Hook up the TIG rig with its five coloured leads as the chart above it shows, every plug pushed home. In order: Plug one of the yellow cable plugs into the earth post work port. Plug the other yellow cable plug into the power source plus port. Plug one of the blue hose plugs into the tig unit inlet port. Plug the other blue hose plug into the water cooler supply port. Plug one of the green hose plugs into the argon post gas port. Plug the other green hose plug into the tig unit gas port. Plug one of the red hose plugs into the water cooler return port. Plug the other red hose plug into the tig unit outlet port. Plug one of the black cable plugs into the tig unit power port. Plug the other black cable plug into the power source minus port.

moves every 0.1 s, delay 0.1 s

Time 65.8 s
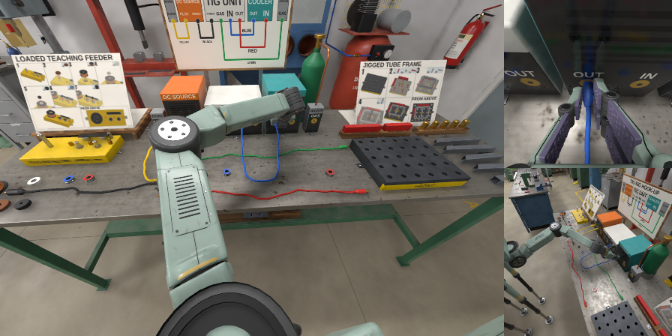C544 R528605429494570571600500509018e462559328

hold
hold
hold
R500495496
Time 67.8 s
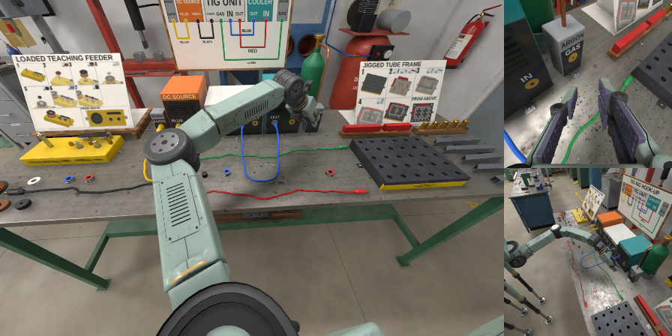C544 R562592413557570543571485431030e461568329

R529505499498518498500
R530509499497519498500
R530511498497519498500
R530515499497518498500
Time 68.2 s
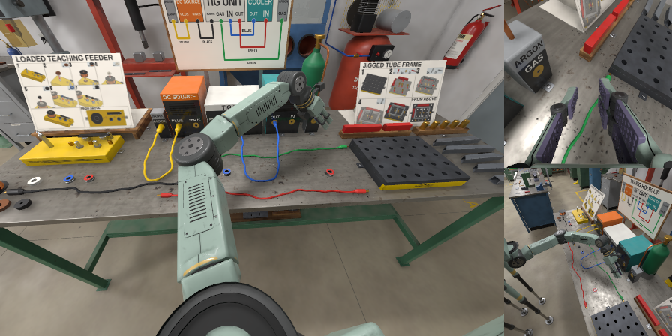C544 R575595413568570523549480415029e474575334

R530519499498518498500
R530523499498518499500
R530527499497519500500
R526525499498516500500
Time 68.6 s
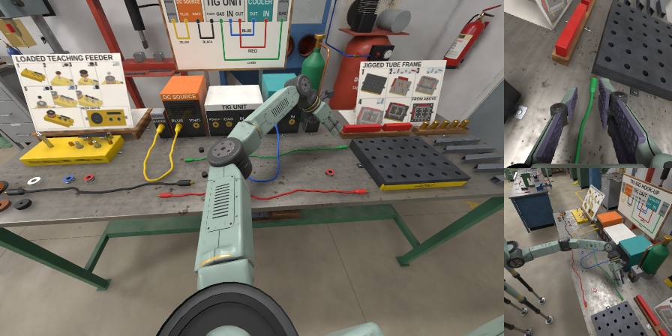C544 R587604412573569501524476406030e495579337

R520520499499512500500
R511512500499507500500
hold
R501501500
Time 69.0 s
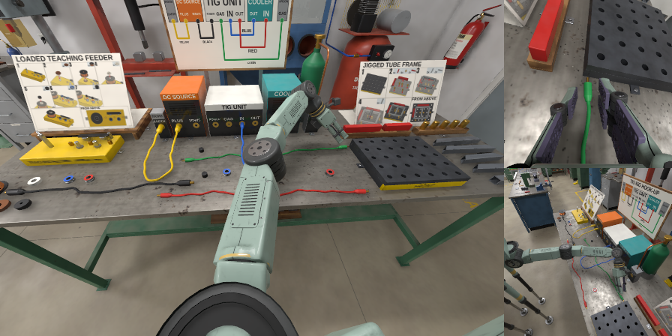C544 R593610412573568490512473404030e511578336

hold
hold
R505507499500498500494
R509514497500497500500
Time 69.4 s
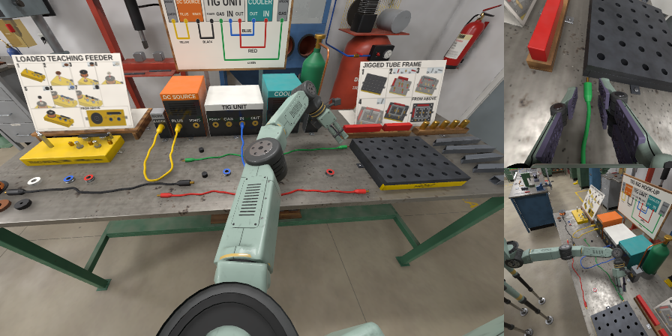C544 R593611412572568492514474404029e510579336

R510517496
R506514497
R504513497500499500500
R502512497
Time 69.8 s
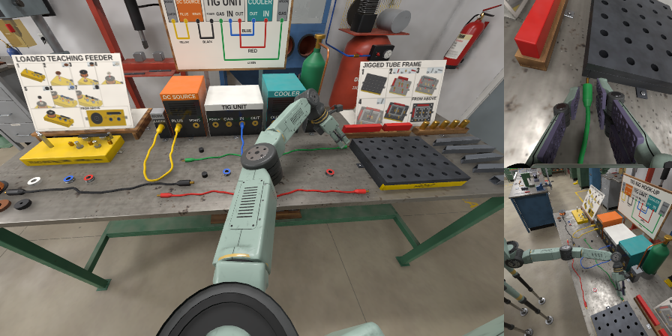C544 R597617410573569493516474405024e507584336

R502507498
hold
hold
R500500501500500500476
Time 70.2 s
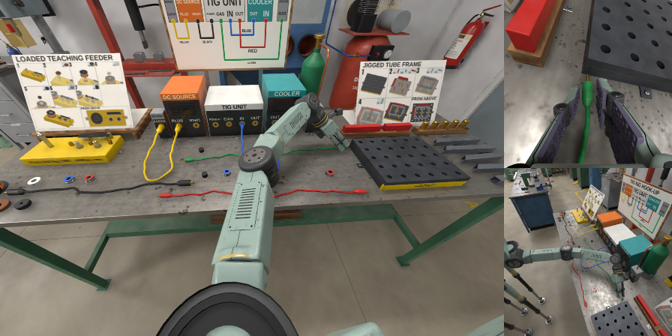C544 R597619410573568493516474405024e507585336

hold
R500499500
hold
hold
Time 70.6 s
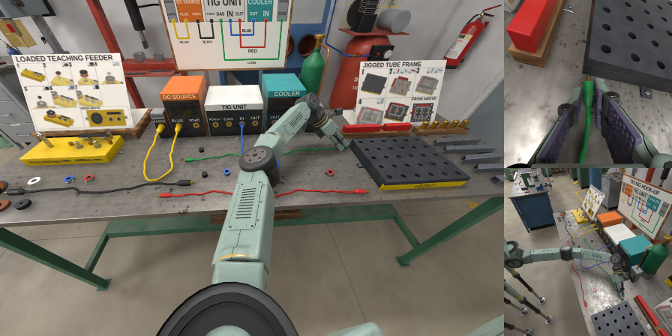C544 R597619410573568493516474405015e507585336

hold
hold
hold
R499495501501496500500
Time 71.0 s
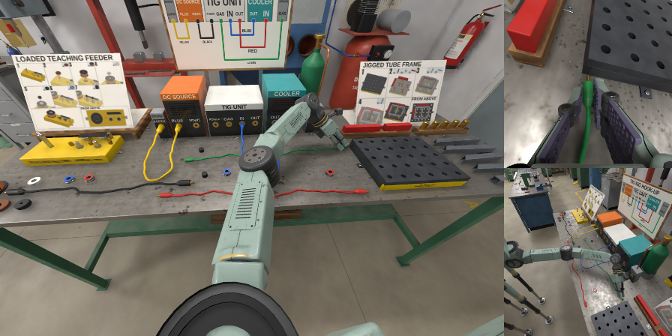C544 R597619410573568493516474405014e507585336

R499489501502491500500
R497482501503486501500
R497478501503482501500
R497475501503481501500
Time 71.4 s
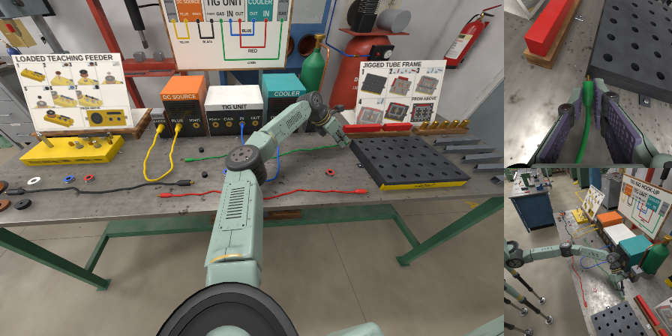C544 R596612410571570509534478409014e494583337

R498476501503481501500
R497477501503481501500
R496479501502481502500
R494481502502481502500
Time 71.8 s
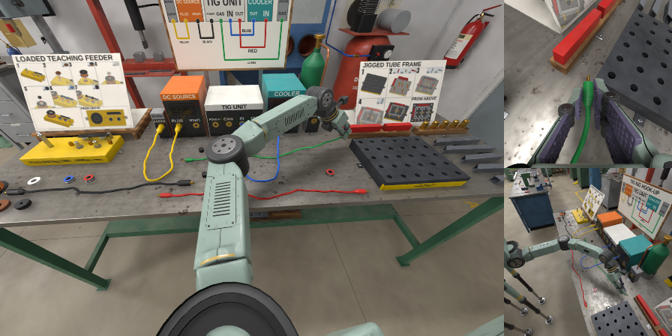C544 R595603411564570531558482420014e486574336

R493482503502480502500
R492484503502480502500
R490486503502481503500
R489489503502481503500
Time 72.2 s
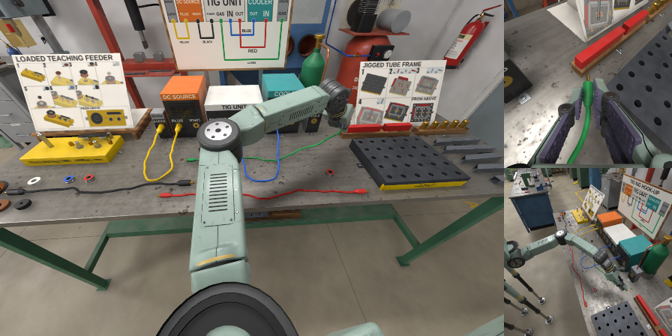C544 R592596412551571550578487439014e484562334

R487490504501480503500
R485493504501480503500
R483496505501480504500
R481501506501480504500
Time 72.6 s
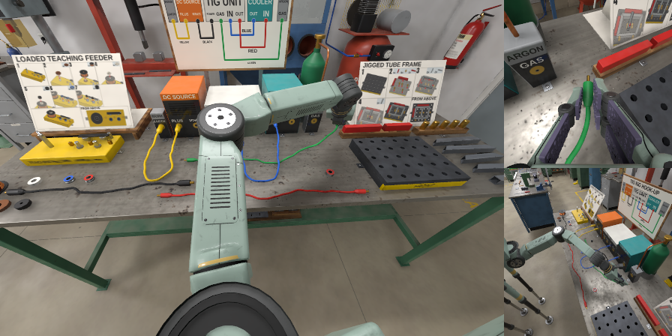C544 R585593414531571563593492463014e486553333

R481504507500481504500
R481507510500482503500
R484511513500482503500
R488515517500484503500
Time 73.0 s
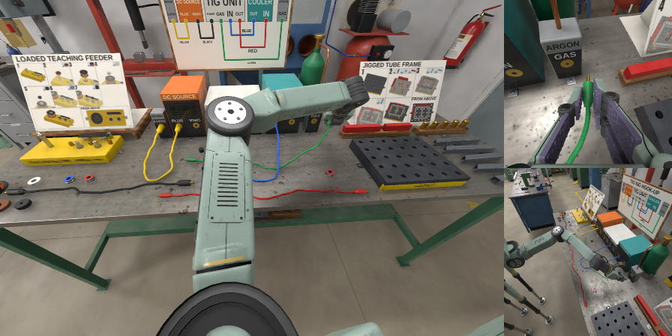C544 R578596418511572569599496489014e492552332

R491518519500486503500
R492519519500488503500
R495516516501491502500
R497509509501495501500
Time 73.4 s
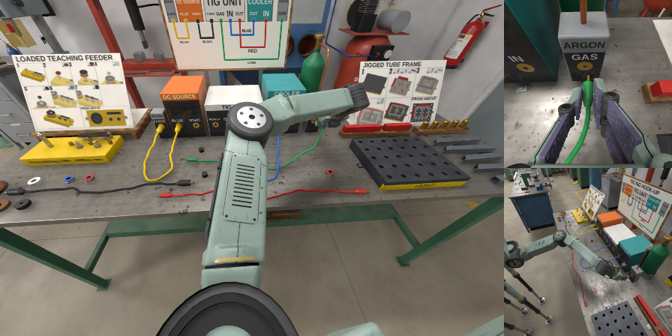C544 R575603425496572569600500506014e501556334

R499503503
R500499500500500500500
hold
R501500500
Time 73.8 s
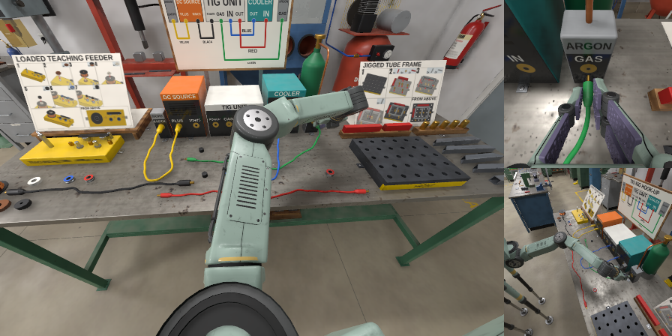C544 R574604426495572569600500508014e502557334

R500500503501499500500
R500500506501498500500
R500500507
R500500506
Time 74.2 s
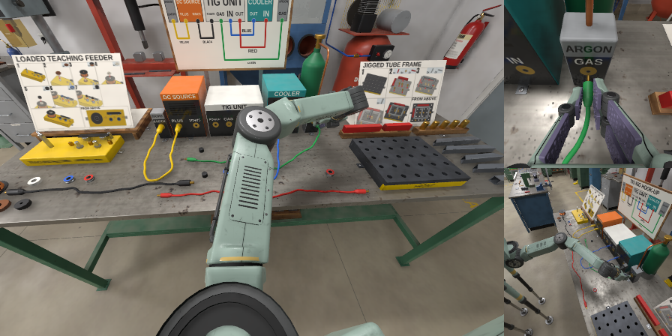C544 R574604428494571570600500509014e504557334

R499500506
R500500505
R500500505
R500500504
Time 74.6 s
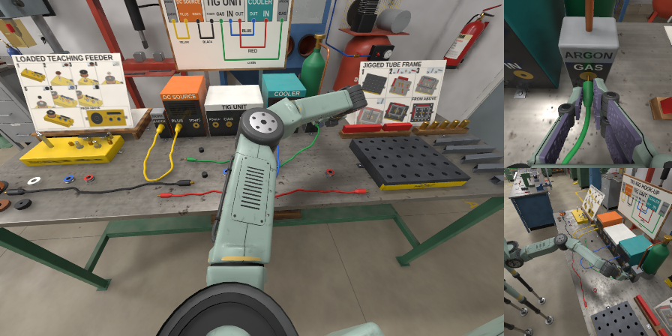C544 R574604430493572569600500509014e505558334

R500499504
hold
hold
hold
R499500505
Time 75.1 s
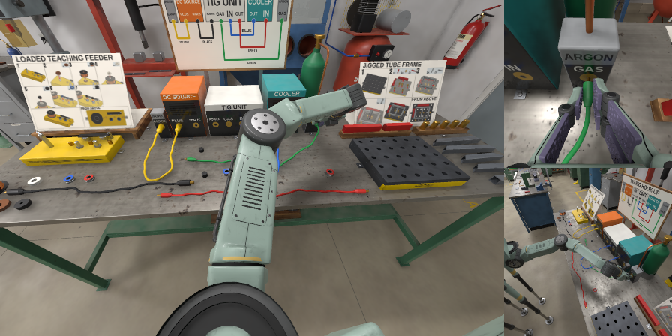C544 R574604431493572569600500510014e506558334

R499501508
R498501510
R498501510
R497501511
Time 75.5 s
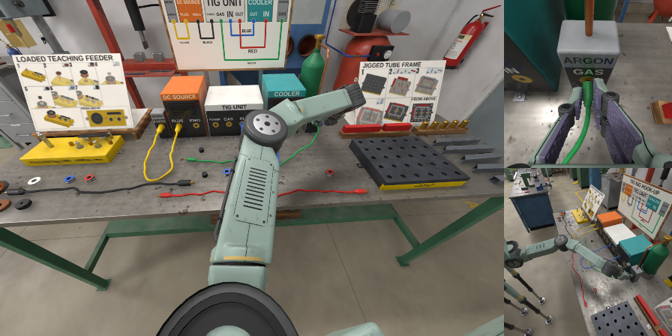C544 R574604433493572569600500509014e507559335

R496501512
R496501511
R498500508
R499500504
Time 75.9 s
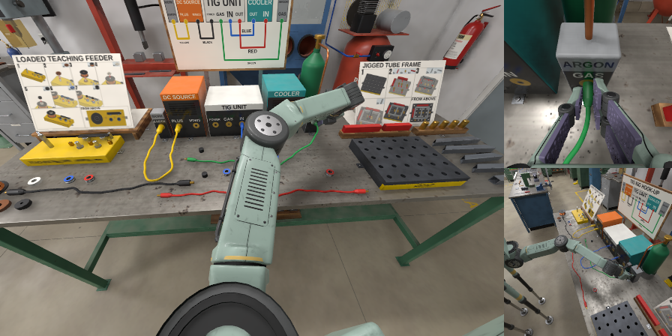C544 R574605434494573568600500509014e508560335

R500499501
R500499498
R500499497
hold
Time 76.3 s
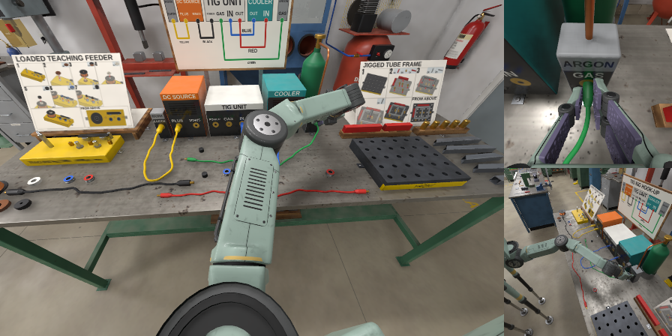C544 R574605433494571570600500509014e507559334

hold
R500499497500500500515
hold
hold
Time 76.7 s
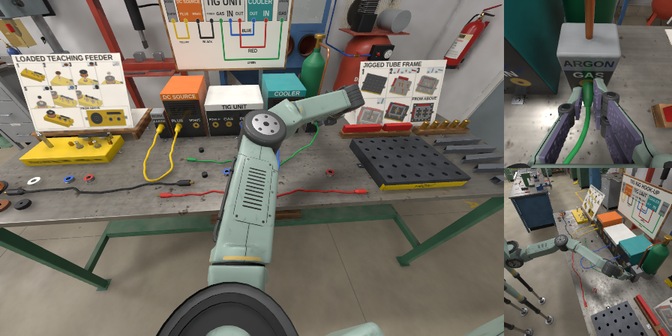C544 R574604432494571570600500509019e506559334

hold
hold
hold
R500498499
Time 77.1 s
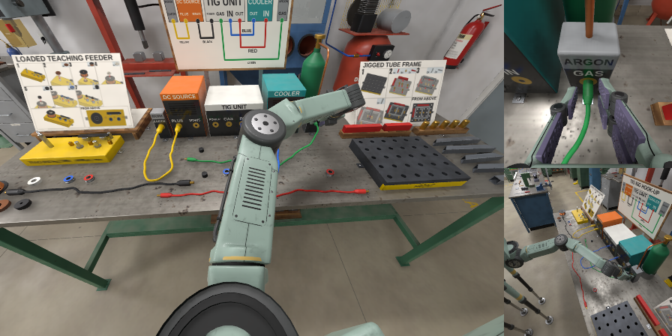C544 R574604432494571570600500509029e506559334

R501490494
R500480487500499500500
R494472478500497500500
R485470471500494499500
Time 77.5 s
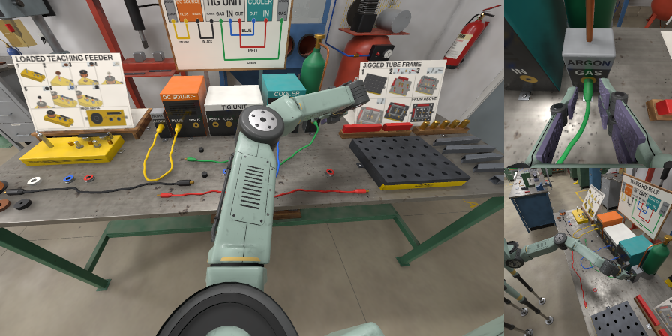C544 R573597427493571570599500511029e503554333

R471479470500491498500
R460489472500489498500e461492497
R452496476500487498500e458499497
R450499481500487497500e460500496
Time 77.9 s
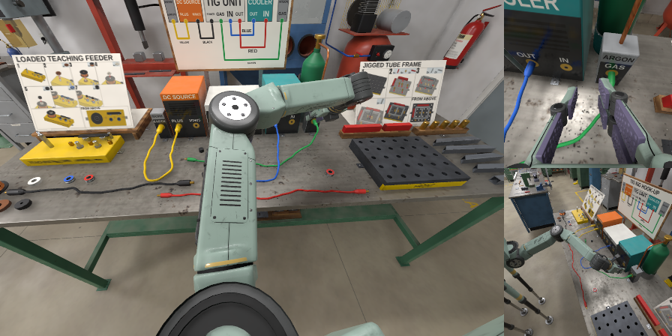C544 R559591415485570569597496524029e488549331

R449500484500487497500e461506496
R447501485500487498500e461508495
R447502486500487498500
R448501486500488498500
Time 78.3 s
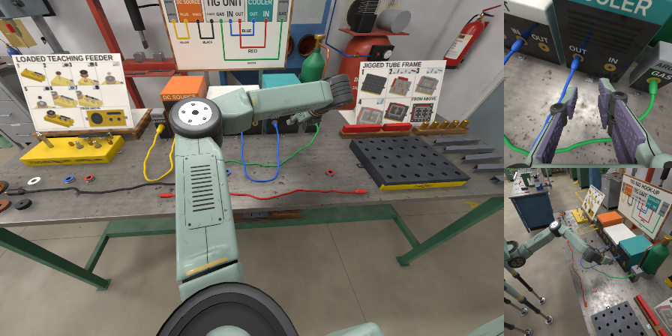C544 R538591409476570567591492541029e471550328

R448501486500488498500
R448501486501487498500
R448502486501487498500
R448501486501487498500
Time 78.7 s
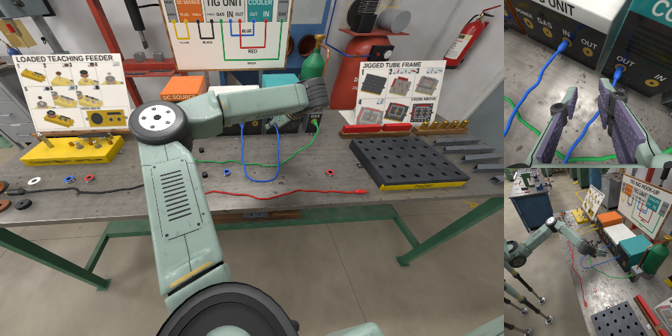C544 R516592403467570563582488556029e456549322

R447501486501487498500
R448501486501488498500
R449502486501488499500
R448501485501488499500
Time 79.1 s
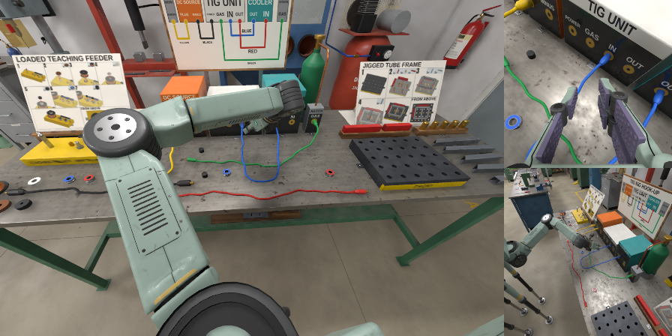C544 R495592397459570558571485569029e443549313

R450501486501488498500
R449501485502487498500
R449505486502487499500
R450509486502487499500
